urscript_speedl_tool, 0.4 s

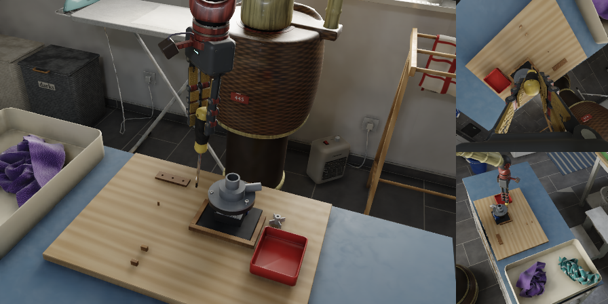R -28 456 733, -5 100 3, -55 -6 83, 31. Camera 759, 2 59 81, 100 -4 0

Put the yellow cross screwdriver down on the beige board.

speedl(in_tool([0.104, -0.005, 0.049, -0.10, 0.21, 2.05]), a=5)
rq_move(255)
